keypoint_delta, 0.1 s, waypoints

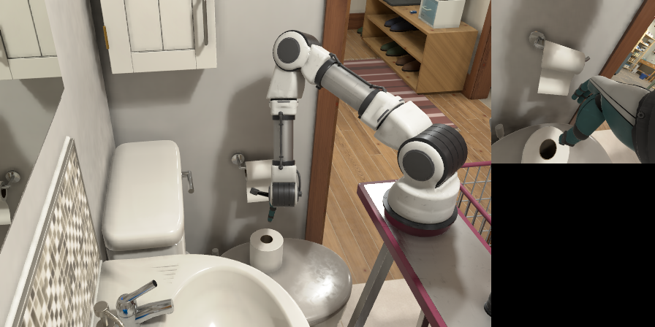R 92 973 1212, -17 96 24, 33 -17 93, 78, tips 15 0 124, 21 93 126, 4 93 125, -13 94 122. Camera 1634, 0 55 83, 100 0 0

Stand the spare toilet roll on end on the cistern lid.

R515539511477488490485509479t500500500m500501500r500501500
